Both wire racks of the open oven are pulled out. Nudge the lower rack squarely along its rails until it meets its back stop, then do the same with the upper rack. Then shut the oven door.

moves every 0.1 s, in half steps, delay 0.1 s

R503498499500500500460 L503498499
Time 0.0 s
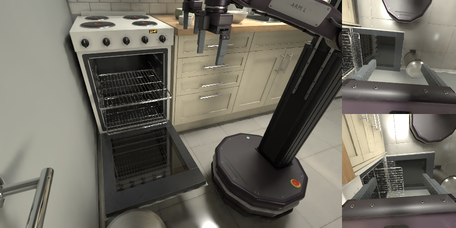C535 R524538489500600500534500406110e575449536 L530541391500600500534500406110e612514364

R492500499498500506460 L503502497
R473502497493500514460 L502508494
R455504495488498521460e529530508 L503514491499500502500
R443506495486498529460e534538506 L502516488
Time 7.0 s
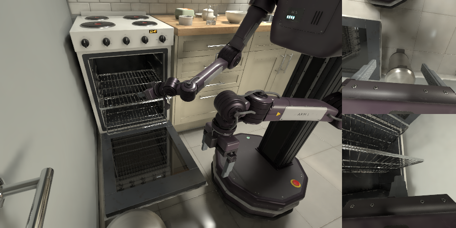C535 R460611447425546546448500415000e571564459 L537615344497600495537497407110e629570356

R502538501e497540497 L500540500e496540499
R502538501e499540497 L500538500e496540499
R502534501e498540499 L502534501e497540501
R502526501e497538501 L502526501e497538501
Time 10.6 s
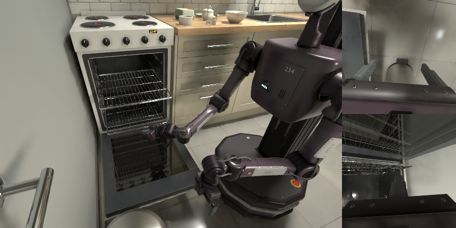C535 R460676447425546546448500415000e571628459 L537680344497600495537497407110e629634356

R500538500e499540497 L501540498e498540499
R500536500e498540499 L500538500e498540499
R500530500e499540502 L500530500e498540499
R502524501e499536502 L502524501e497536501
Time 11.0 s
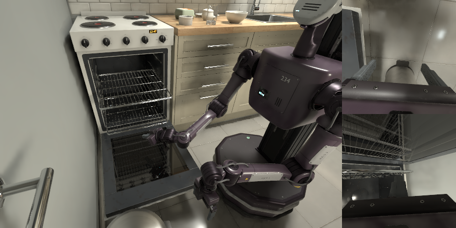C535 R460685447424546546448500415000e571637459 L537689344497600496537497407110e628643356

R502514501e500522500 L500514500e497522501
L500506500e498508499
hold
hold
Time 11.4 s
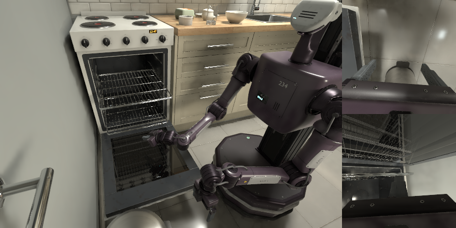C535 R460686447425546546448500415000e571640459 L537691344497600495537497407110e628646356

hold
E494496
E472483
E440464
E407445
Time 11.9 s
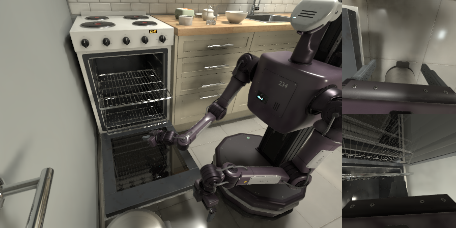C535 R460686447425546546448500415000e571640459 L537691344497600495537497407110e628646356

E384431
E375425
E383430
E406444
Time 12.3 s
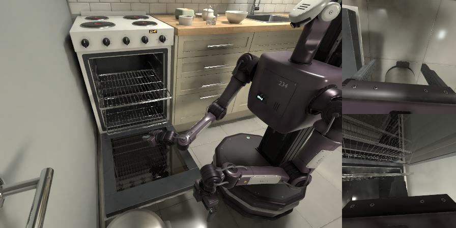C535 R460687447425546546448500415000e571640459 L537691344497600495537497407110e628646356

E441465
L500498500498500501500
hold
hold
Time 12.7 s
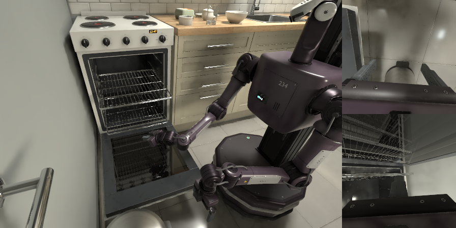C535 R460687447425546546448500415000e571640459 L537691344497600495537496407110e628646355

hold
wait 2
R493504522
R485508544
R480510556
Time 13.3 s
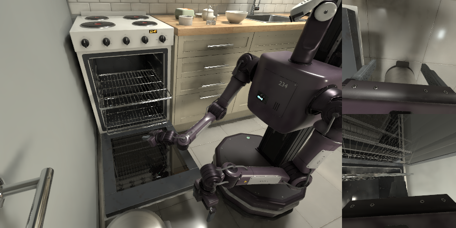C535 R459687450425546547447500415000e571640462 L537691344497600495537496407110e628646355

R479510559
R479512559
R479510559
R479510559
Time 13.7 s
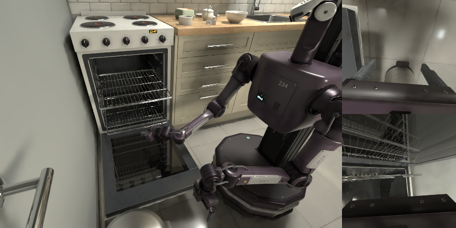C535 R454690463425546547447500415000e570640468 L537691344497600495537496407110e628646355

R479508559
R483504550
R486500541
R486500541
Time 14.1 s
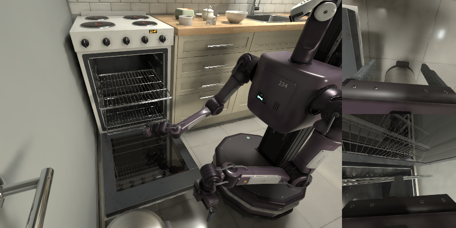C535 R450692475425546546448500415000e569639472 L537691344497600495537496407110e628646355

R483498550
R477498564e486488530
R474498579
R470498586
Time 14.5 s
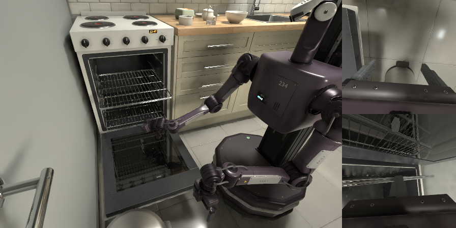C535 R445692487424546546448500415000e567637478 L537691344497600495537496407110e628646355

R470498586
R472498580 L502500499
R476496571
R483496554
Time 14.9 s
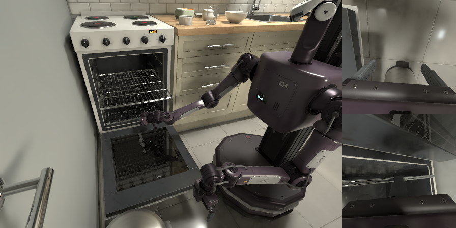C535 R438692505424546546448500415000e562633483 L537691344497600495537496407110e629646355

R488496538
R491496530
R492496524
R497496515
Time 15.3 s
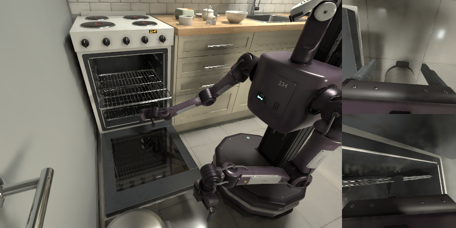C535 R436692513424547546448500415000e559631484 L537691344497600495537496407110e629646355

hold
hold
R508492485
R517486455
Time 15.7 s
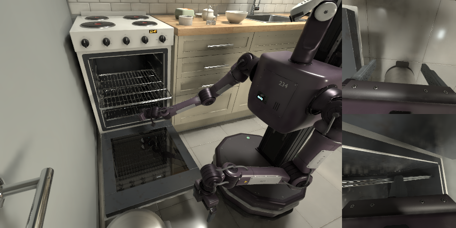C535 R436692513424547546448500415000e560632484 L537691344497600495537496407110e629646355

R527478423
R535466407501500502500e537524492
R537460404 L502498499
R535456407501500502500
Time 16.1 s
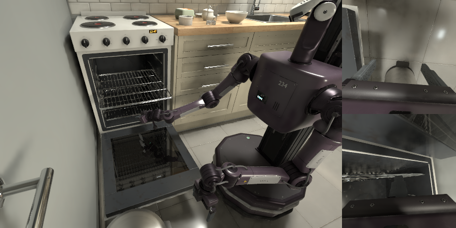C535 R442687496424546546448500415000e568637483 L537691344497600495537496407110e629646355

R535454407
R535454407501500502500
R534452405504502503500
R534454405
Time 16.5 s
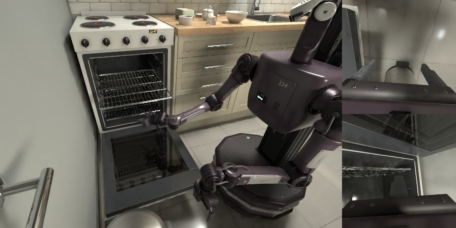C535 R449677476424545546448500415000e571639477 L537691344497600495537496407110e628646355

R533452408501500502500e489500463
R534450410501500502500e487496462
R532442415e483494455
R526430425502502504500e481492451 L502500499
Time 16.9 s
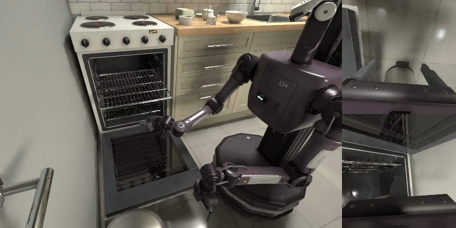C535 R457667456423544547448500415000e568639469 L537691344497600495537496407110e628646355

R515412456503502505500e490494451
R505396484e500498448
R499390503502500504500e501496445
R498394513e502494444
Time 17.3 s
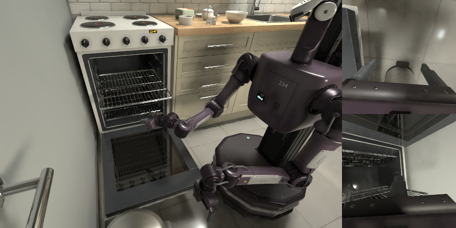C535 R459647448423542548447500415000e568638458 L537691344497600495537496407110e629646355

R496412518504502503500e500490448
R494434519e499490455
R496464514e499494473
R500486504
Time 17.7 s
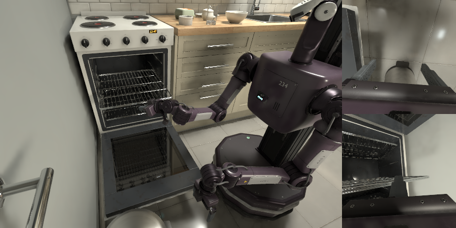C535 R458630451422540549447500415000e568637449 L537691344497600495537496407110e629646355

hold
hold
R495496516e503500496
R488494533e508502494
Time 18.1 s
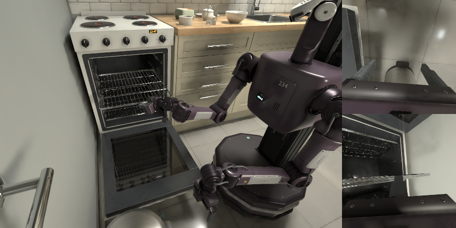C535 R457629453422540549447501415000e568637449 L537691344497600495537496407110e629646355

R488494538e509502491
R488498538e509502491
R486498546
R482500557
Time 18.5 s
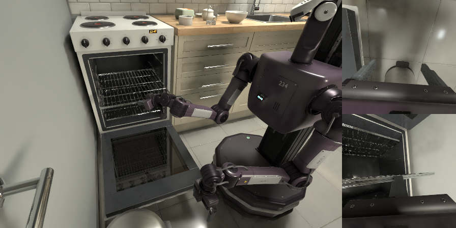C535 R454629462422540549447500415000e570637448 L537691344497600495537496407110e629646355

R477500568
R473500577
R471500583
R471498583
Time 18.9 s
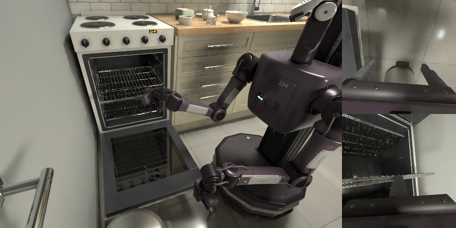C535 R448629478422540549447500415000e567638456 L537691344497600495537496407110e629646355

R473498582
R473498582
R473498582
R473498582
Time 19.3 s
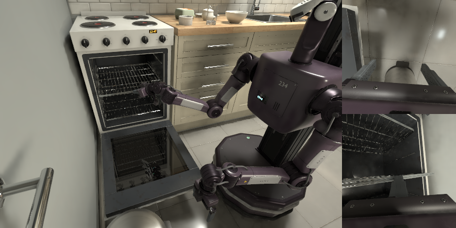C535 R442629496422540549447500415000e564637463 L537691344497600495537496407110e629646355

R476498574
R479498563
R484498547
R490498532
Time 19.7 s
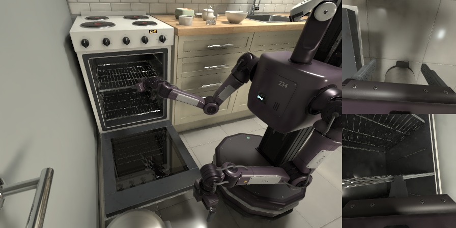C535 R437629509422540549447500415000e561635467 L537691344497600495537496407110e629646355

R493498526
R492498524
R497498515
hold
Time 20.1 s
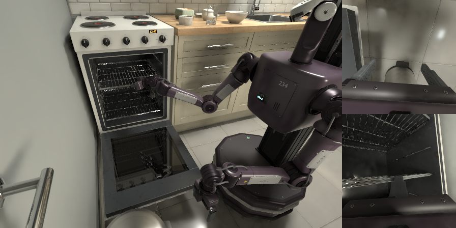C535 R435629513422540548447500415000e560634469 L537691344497600495537496407110e629646355

hold
R507502483500500500500
R518512457501498502500
R527536436502492504500
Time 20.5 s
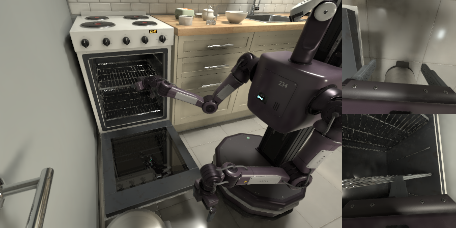C535 R437631509422540548448500415000e562636467 L537691344497600495537496407110e628646355

R535556429502486504500
R540566429502484504500 L502498499
R541566431503484505500
R545564431505482504500
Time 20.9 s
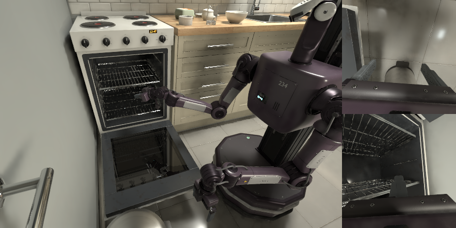C535 R445645494416537540458500409000e577643463 L537691344497600495537496407110e629646355

R550562433502482504500
R557560436502482504500
R560560439502482504500
R565558443499480503500
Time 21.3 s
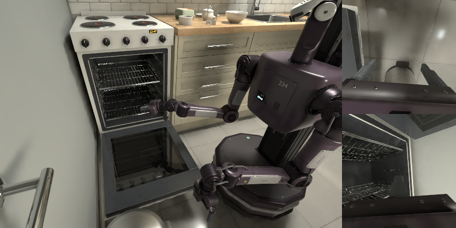C535 R457659480410534528470501404000e596647462 L537691344497600495537496407110e628646355

R570558448499480503500
R575554449499478503500
R579552452499478503500
R581550457499478503500
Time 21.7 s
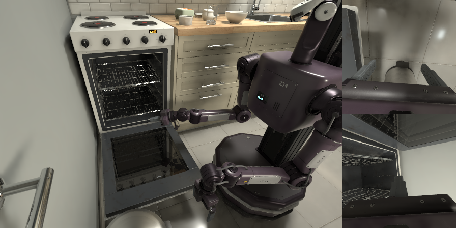C535 R474671468406532513486500401000e615646464 L537691344497600495537496407110e628646355

R583548461498476501500
R588544465498476501500
R591544470498476501500
R592544472497476499500
